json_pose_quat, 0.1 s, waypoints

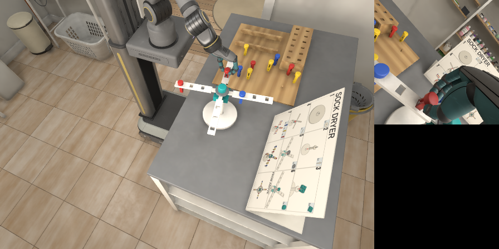R 446 -190 1059, 2 -1 -100, 100 1 2, 17, tips 12 25 104, 18 55 105, 4 53 104. Base. Camera 595 -787 1717, -26 43 -87, 91 40 -7
{"arm": {"position": [0.446, -0.190, 1.059], "rotation": [0.011, 0.703, 0.711, 0.005], "gripper": 0.017, "thumb": [0.012, 0.025, 0.104], "index": [0.018, 0.055, 0.105], "middle": [0.004, 0.053, 0.104]}, "base": [0.000, 0.000, 0.000]}

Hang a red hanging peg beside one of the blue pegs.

{"arm": {"position": [0.445, -0.190, 1.033], "gripper": 0.020, "thumb": [0.012, 0.023, 0.104], "index": [0.018, 0.056, 0.105], "middle": [0.004, 0.056, 0.105]}, "base": [0.000, -0.001, 0.000]}
